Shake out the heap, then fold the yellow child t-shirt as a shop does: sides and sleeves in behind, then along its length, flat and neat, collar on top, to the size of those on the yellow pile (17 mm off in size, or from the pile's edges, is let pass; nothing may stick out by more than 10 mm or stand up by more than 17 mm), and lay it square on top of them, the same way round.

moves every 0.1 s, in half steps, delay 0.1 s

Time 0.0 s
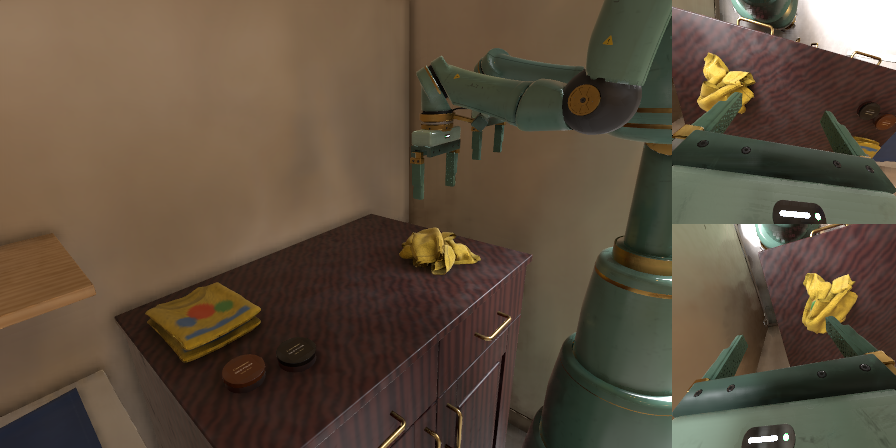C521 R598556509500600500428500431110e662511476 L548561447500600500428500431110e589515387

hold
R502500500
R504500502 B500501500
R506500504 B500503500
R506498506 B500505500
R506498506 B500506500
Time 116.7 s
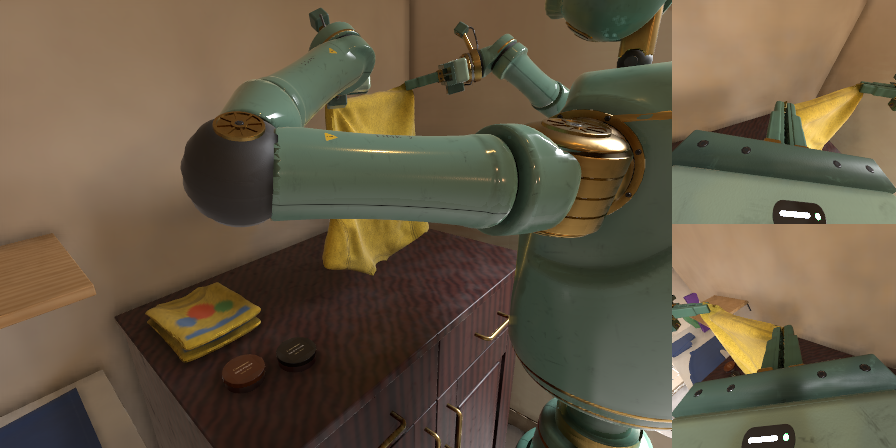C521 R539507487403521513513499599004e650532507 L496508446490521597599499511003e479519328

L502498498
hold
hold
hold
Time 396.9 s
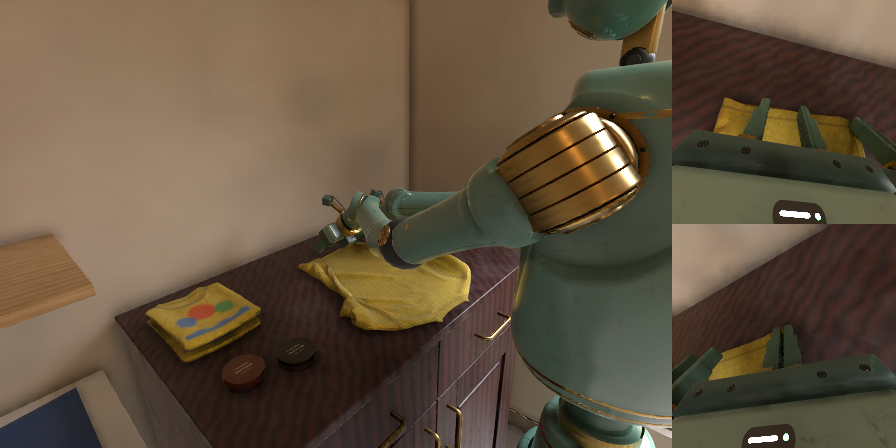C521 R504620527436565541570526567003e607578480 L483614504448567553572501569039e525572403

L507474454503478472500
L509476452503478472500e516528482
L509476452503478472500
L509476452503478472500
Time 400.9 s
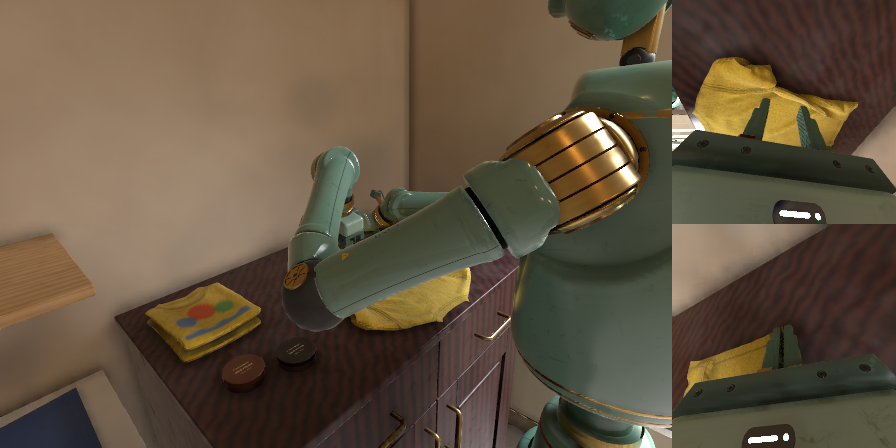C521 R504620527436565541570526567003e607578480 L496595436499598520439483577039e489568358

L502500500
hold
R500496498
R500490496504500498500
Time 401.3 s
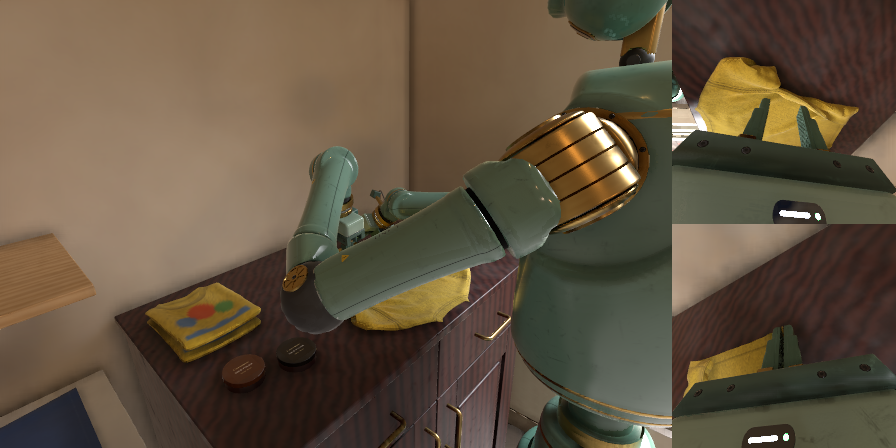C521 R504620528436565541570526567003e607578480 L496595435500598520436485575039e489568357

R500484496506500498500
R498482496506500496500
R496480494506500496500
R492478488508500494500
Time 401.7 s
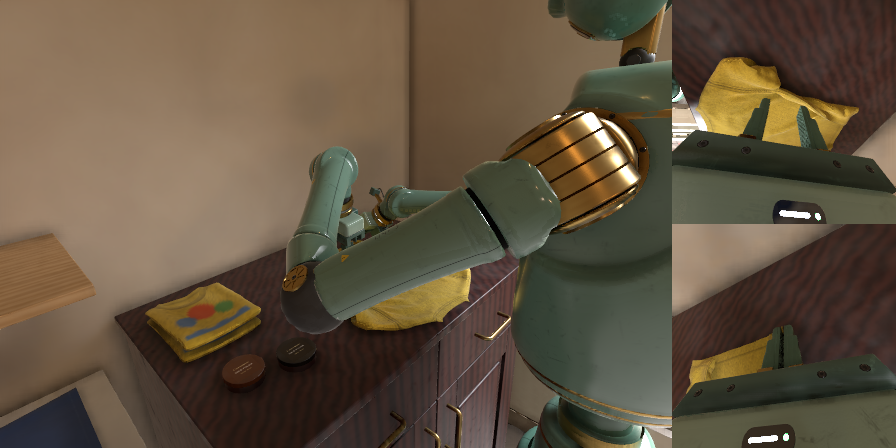C521 R504618527437564543570523568003e607578480 L496595435500598519436485576039e489568357

R490478484508500494500
R488474482506500494500
R488476482506500494500
R488482484506500494500
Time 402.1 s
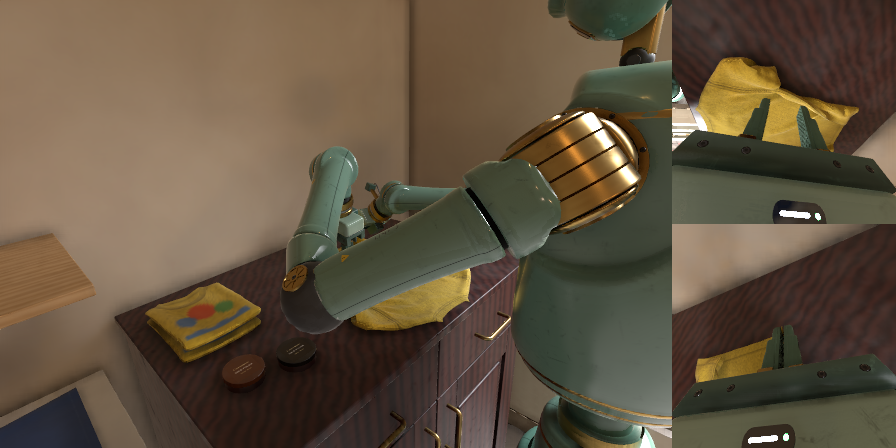C521 R502613524440565547571516569003e605577479 L496595435500598520436485576039e489568357

R486490484506500494500
R486492484504500496500
R486490482504500496500
R486490482504500496500
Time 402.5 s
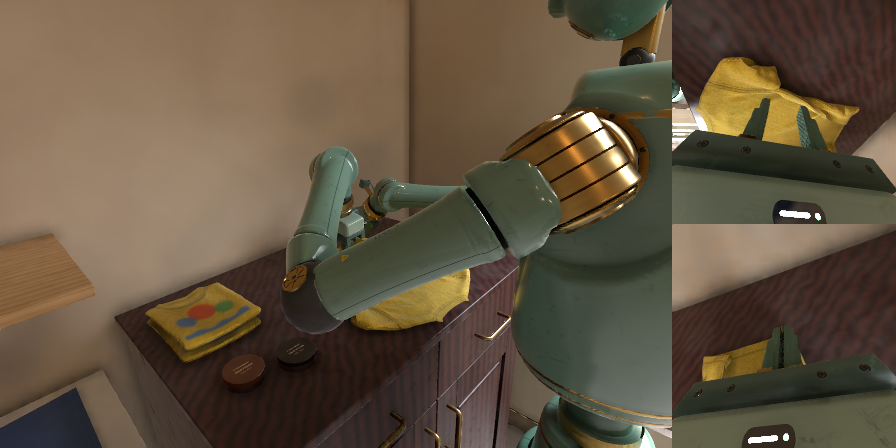C521 R499611521442565549571511569003e601575478 L496595435500598520436485576039e489568357

R484494482506500496500
R484500484506500496500
R486504484504500496500
R486506484504500494500
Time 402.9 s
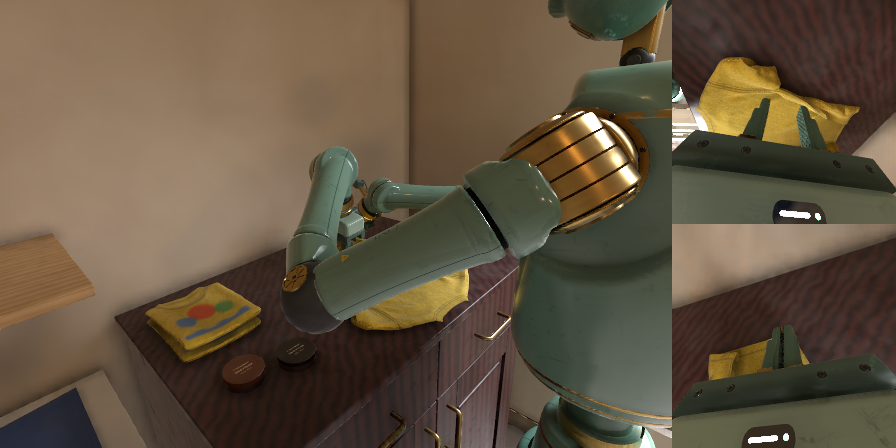C521 R495610517444565551572506570003e597574475 L496595435500598520436485576039e489568357

R486506484504500494500
R484506482504500496500
R484508484506500496500
R484512484506500496500
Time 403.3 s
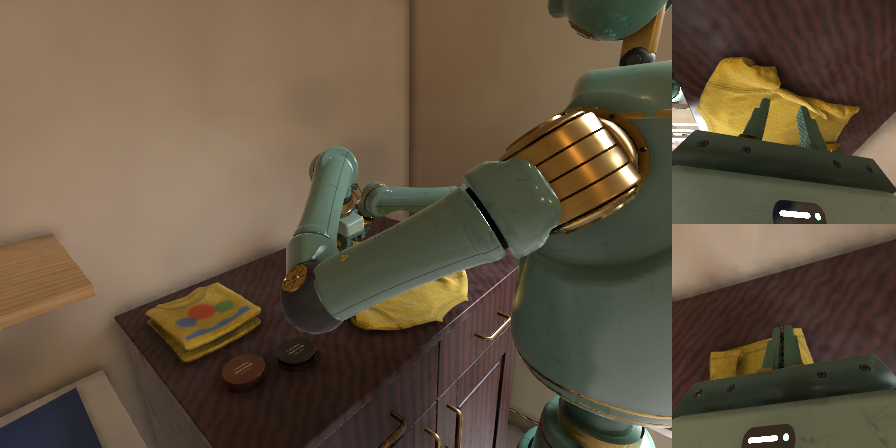C521 R492611514447566553572502570003e593572472 L496595435500598520436485576039e489568357

R486518484504500496500
R486520484504500496500
R486518486504500496500
R490514490504500496500
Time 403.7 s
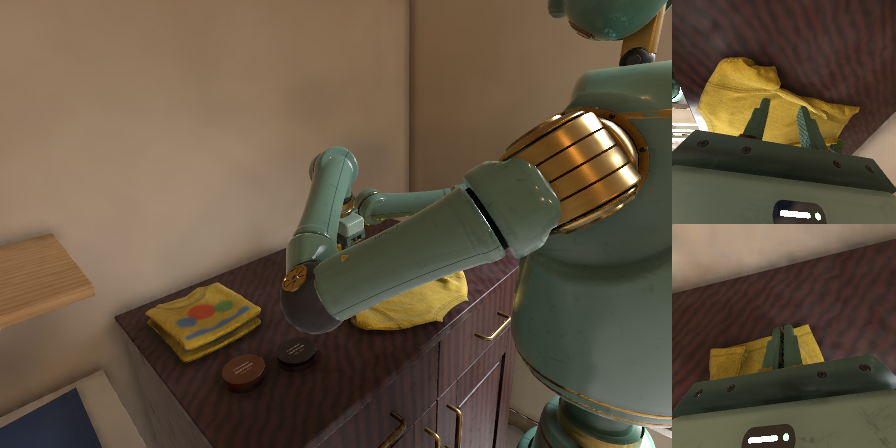C521 R489615511449566555572497570003e588570468 L496595435500598519436485576039e489568357

R494514494
R496512494
R496512496
R494512494502500498500
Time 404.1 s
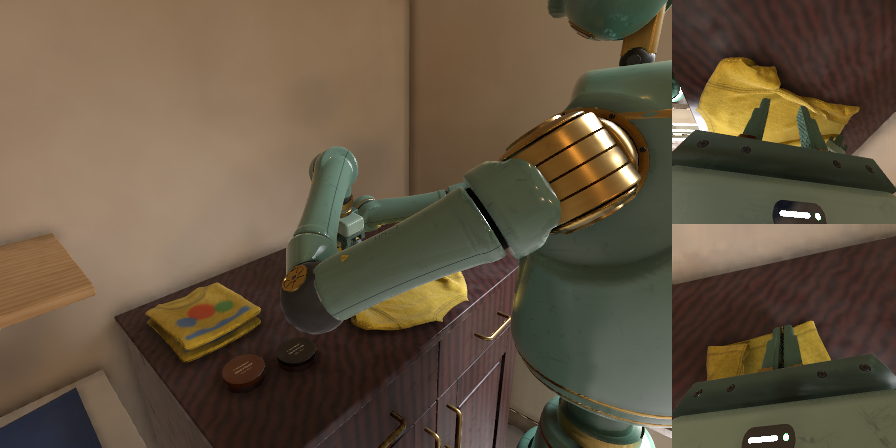C521 R487618510450566557572494570003e584568464 L496595435500598520436485576039e489568357

R494510494
hold
hold
hold
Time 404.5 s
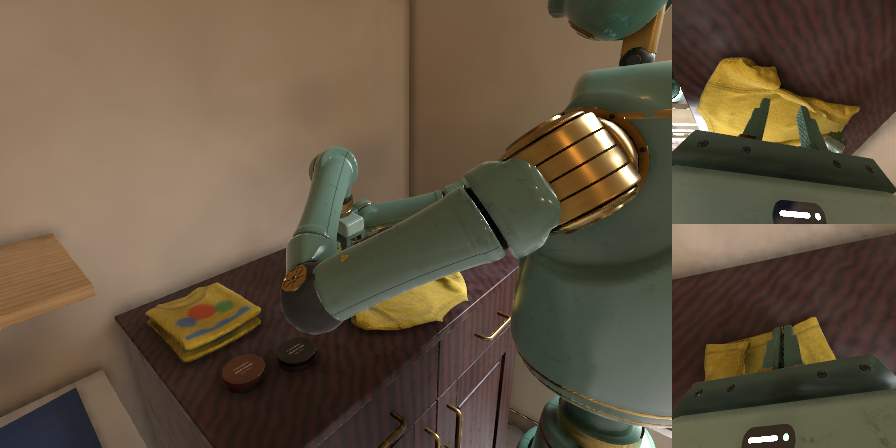C521 R485620509451566557572493570003e581566461 L496595435500598520436485576039e489568357

R502500500
hold
R504500502
R506498504498500502500
R506498506
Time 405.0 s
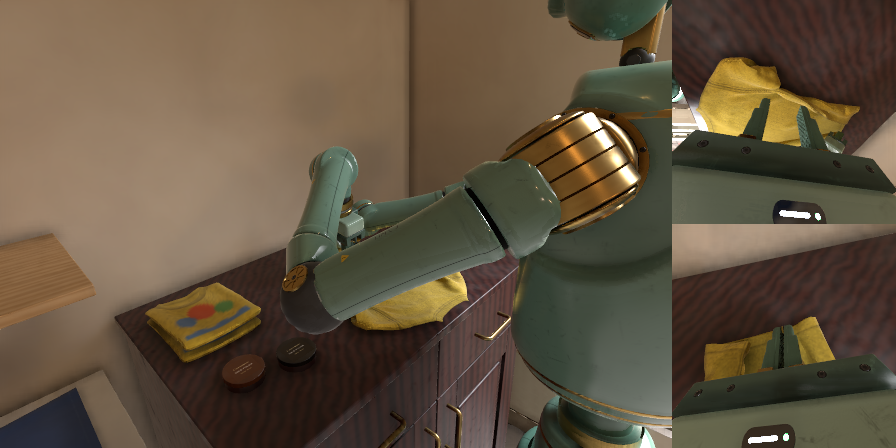C521 R486620509451566557572493570003e582567462 L496595435500598520436485576039e489568357

R506498506498500502500
hold
hold
hold
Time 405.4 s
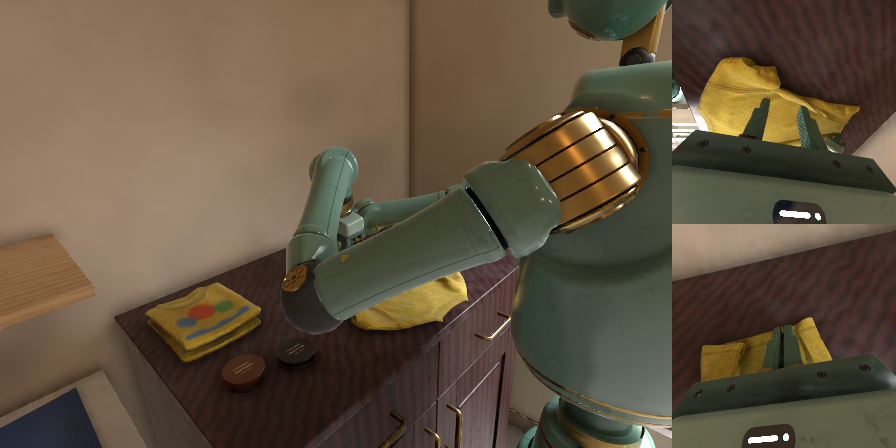C521 R487620510450566556572495570003e584568464 L496595435500598520436485576039e489568357

R498496498496500504519
R496496496492500508500
R492498490490500510500
R488500484492500510500
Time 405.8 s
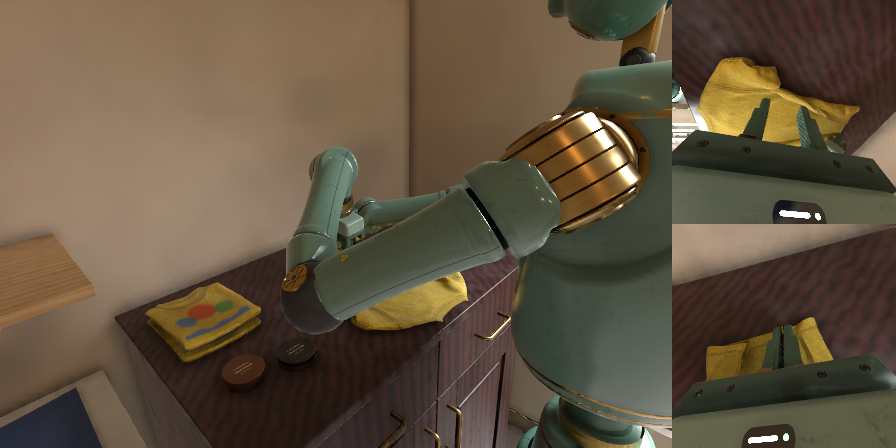C521 R486620509448566554572500570003e584569464 L496595435500598520436485576039e489568357

R484500482492500508500
R484500482492500508500
R490498488
R498498496
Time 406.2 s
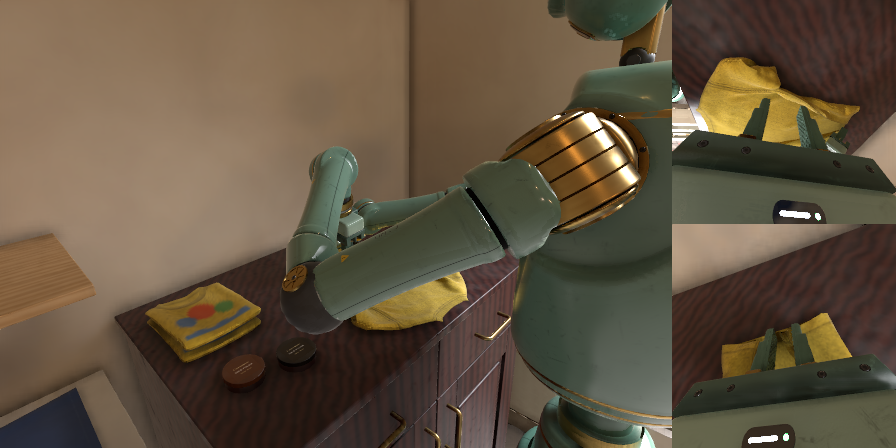C521 R483620506444566550572508569022e583568463 L496595435500598520436485576039e489568357

hold
hold
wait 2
R504484498498500502516
R506468494
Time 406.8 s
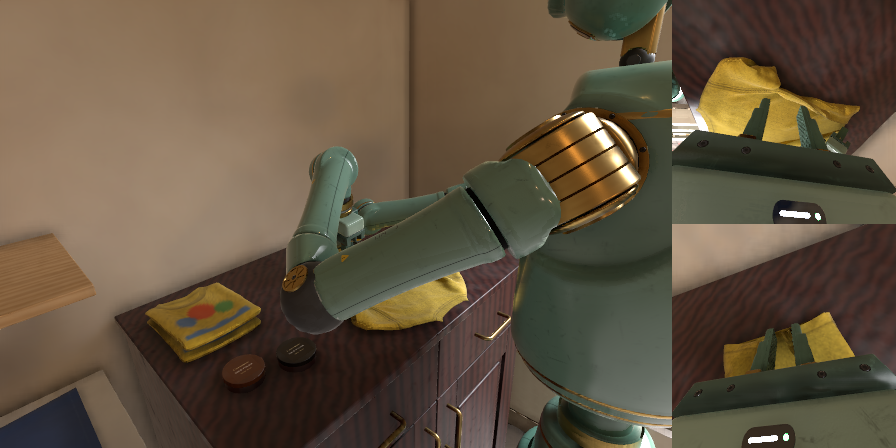C521 R483620506444565550572508569022e583568463 L496595435500598520436485576039e489568357

R510462492
R512464492496502502500
R520468486488508502500
R532474481478516501500
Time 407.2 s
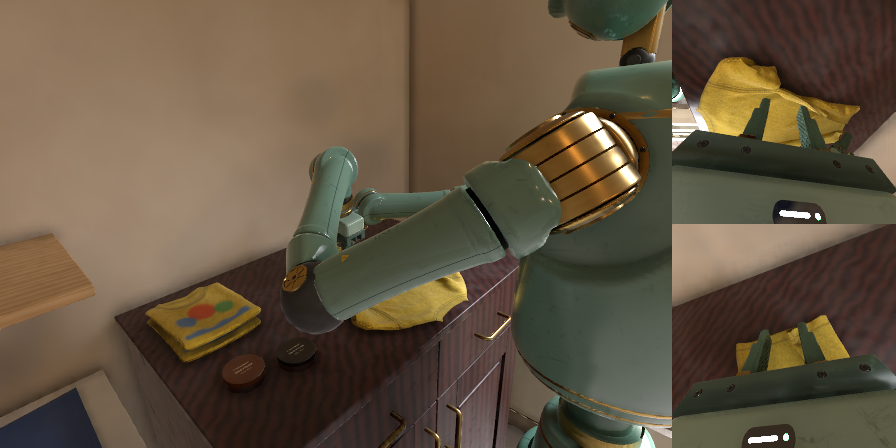C521 R485612504443566549572512568038e588571466 L496595435500598520436485576039e489568357

R537476477474520501500
R541478477472520501500
R539476477472520503500
R539476477470520503500
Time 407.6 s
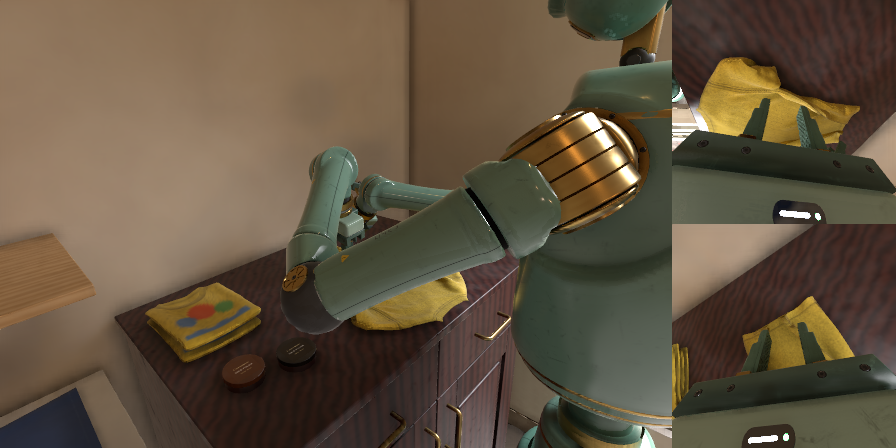C521 R493607500448574543580524555038e592576467 L496595435500598520436485576039e489568357

R539478477470520501500e505520478
R539478475472520499500
R537476475472520501500
R537476475472520501500
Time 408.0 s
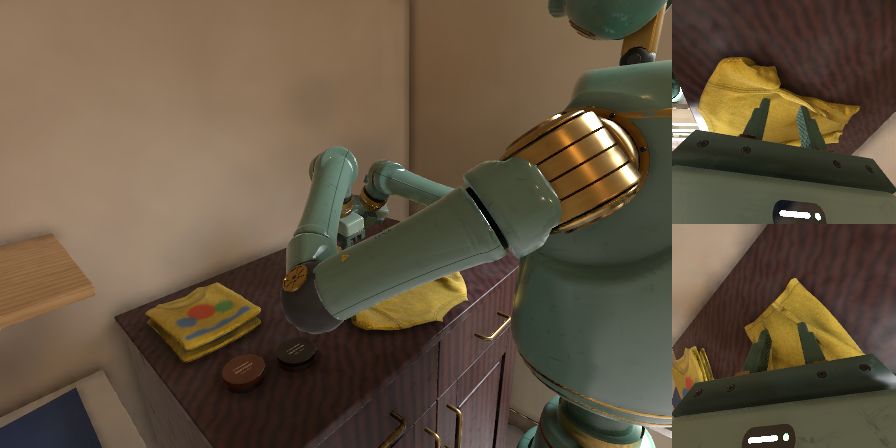C521 R501602495453581534586535537038e594581463 L496595435500598520436485576039e489568357

R539476475470520501500
R535478475472520501500
R524486483482512498500
hold
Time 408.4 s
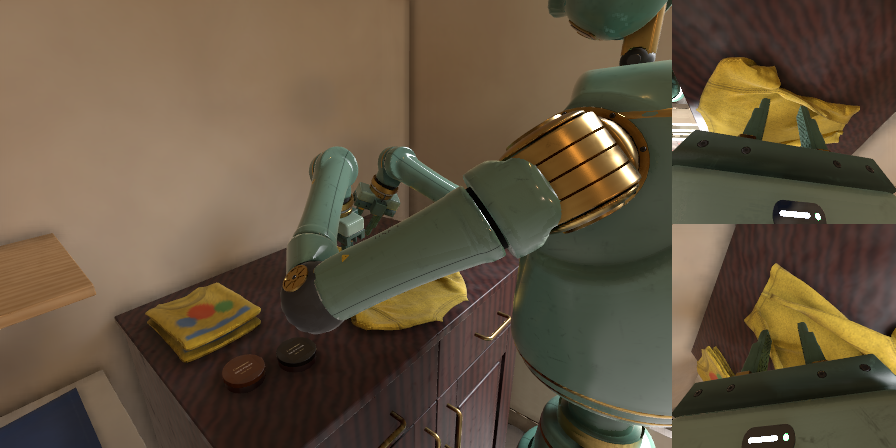C521 R509597490455586524589541518038e594584458 L496595435500598520436485576039e489568357

hold
hold
hold
R500498498e511496528
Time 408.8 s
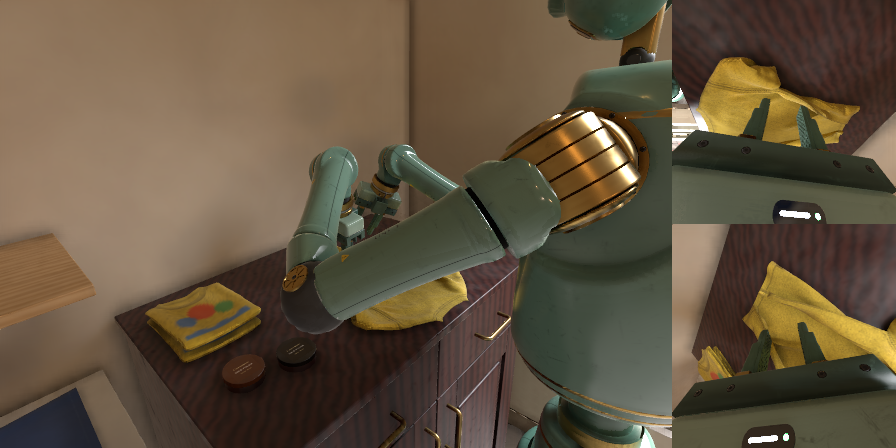C521 R509597490457587523590541517038e594584457 L496595435500598520436485576039e489568357

Re523488555
Re528480569
Re528474569
R500500498e526466567
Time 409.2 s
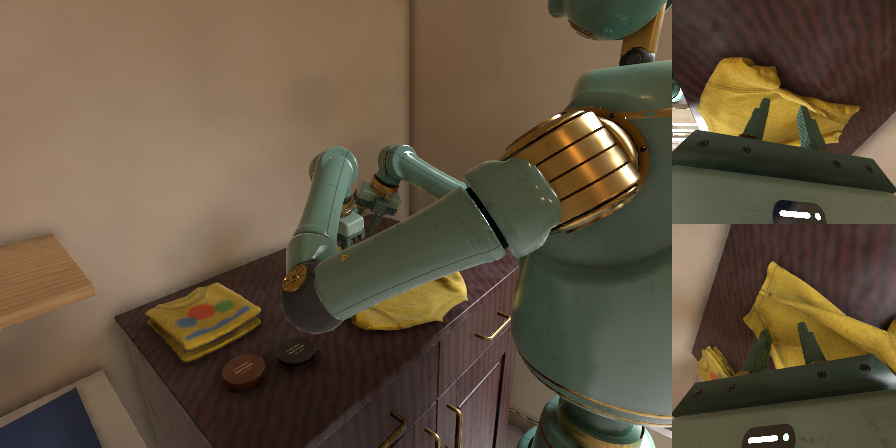C521 R509597490457587523590540516038e597582466 L496595435500598520436485576039e489568357

Re524460565
Re519454564
R510500492494506500500e517464548 L502500494
R522498481486516500500e515486522 L502500484498500498500
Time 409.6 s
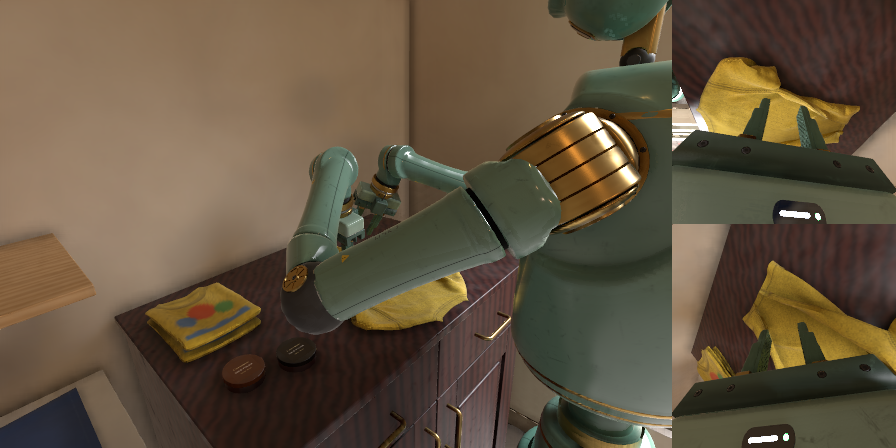C521 R509597490457587523590540516038e601574479 L496595435500598520436485576039e489568357

R529498469480522498500 L503502476
R533500467476524497500 L505502472498498498500
R531500467476524497500 L505502474
R531500467476526497500 L503502474498498498500
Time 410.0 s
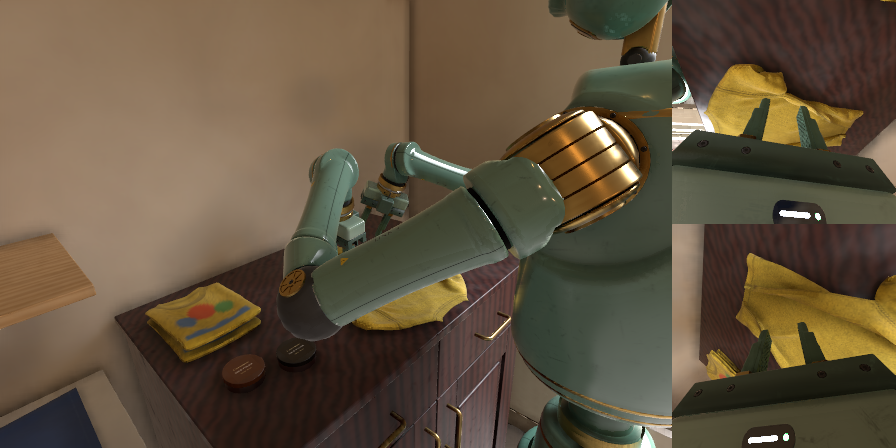C521 R515597484461590517591540496038e604573481 L497596430501598518436487575039e488568354

R531500467478526497500 L503502474
R531500467478524497500 L503502474498500498500
R533500465476524497500 L505502474498500496500
R533500467476526497500 L505502474498498496500
